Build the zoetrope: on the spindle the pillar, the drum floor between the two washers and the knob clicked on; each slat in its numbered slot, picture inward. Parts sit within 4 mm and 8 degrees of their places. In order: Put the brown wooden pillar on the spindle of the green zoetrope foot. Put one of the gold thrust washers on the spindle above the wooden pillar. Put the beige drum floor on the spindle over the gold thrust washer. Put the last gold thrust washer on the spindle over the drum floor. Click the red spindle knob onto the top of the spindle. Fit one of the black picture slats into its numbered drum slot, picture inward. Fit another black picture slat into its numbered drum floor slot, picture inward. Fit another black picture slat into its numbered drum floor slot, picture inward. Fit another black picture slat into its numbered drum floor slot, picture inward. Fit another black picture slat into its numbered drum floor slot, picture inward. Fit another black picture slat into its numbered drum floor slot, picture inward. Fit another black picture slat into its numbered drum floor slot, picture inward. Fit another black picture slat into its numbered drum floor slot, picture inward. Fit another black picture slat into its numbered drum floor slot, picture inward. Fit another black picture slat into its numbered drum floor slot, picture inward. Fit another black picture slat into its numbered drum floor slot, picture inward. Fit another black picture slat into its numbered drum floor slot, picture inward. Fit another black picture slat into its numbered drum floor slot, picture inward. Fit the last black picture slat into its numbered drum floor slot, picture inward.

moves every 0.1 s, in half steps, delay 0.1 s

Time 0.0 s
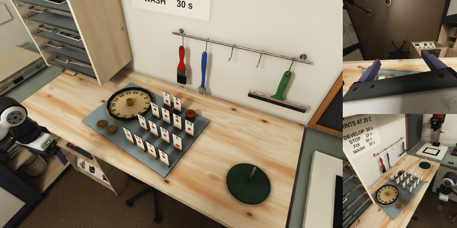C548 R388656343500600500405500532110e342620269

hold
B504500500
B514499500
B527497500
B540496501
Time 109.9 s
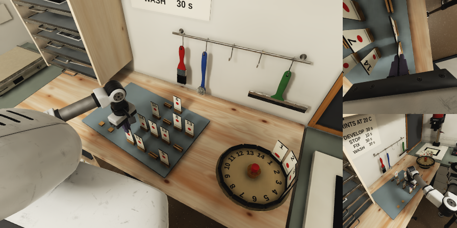C548 R441685395500600500440500420002e369636341

R517426502
R543432500
R575448497
R601466485500506500500
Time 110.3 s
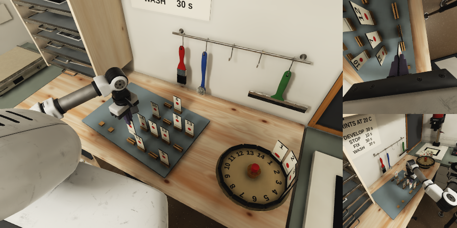C548 R451670395500600500440500420002e375626347

R615478472500512500500
R618486459500524500500
R618486449500538500500
R614486441500550498500
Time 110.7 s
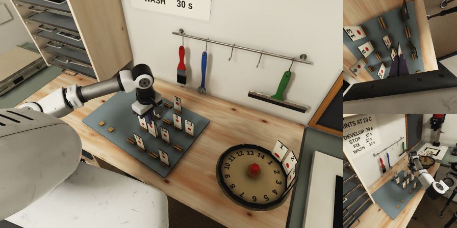C548 R476666386499600500426499432002e391620362

R609486438500560498500
R607488437500568498500
R606488433500572500500
R605486429500572500500e607490546
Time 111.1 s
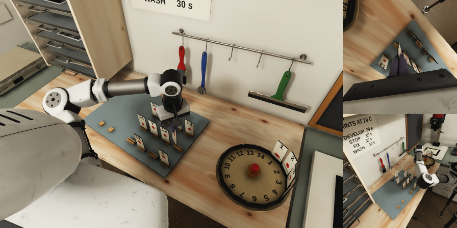C548 R497664374500600500405500469002e405619371

R603486430498572500500e613490538
R601486428498572498500
R600486426500572498500
R600486424500572498500
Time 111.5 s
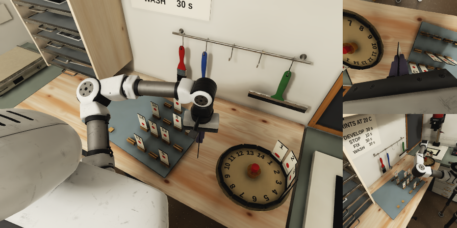C548 R522660356500600500405500530002e437618381

R600488424500572500500
R597488423500572500500
R597488421500572498500
R597490421500568498500
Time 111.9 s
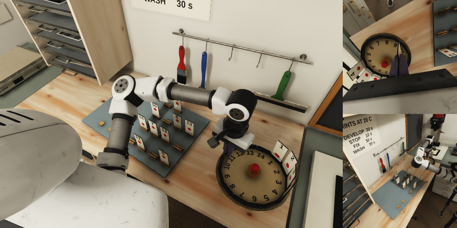C548 R543657339499600500434500575002e465618380

R597492421500562498500
R595494419500550498500
R591500422502536498500
R579508431502522498500
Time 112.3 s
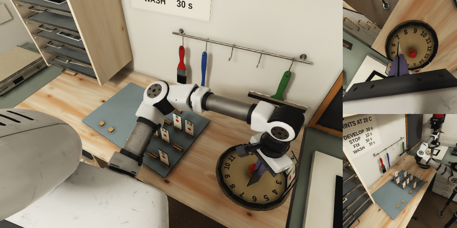C548 R563656322500600500467500595002e490619370

R562516447500512498500
R542526466
R522530481
R508526492
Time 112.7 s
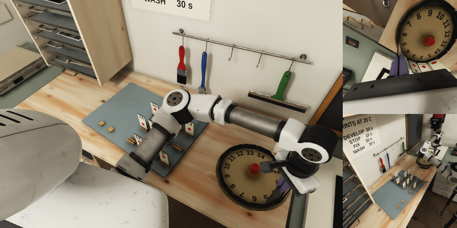C548 R573661313500600500473500596002e500620364

R502520500500500500500
R500512502
hold
hold
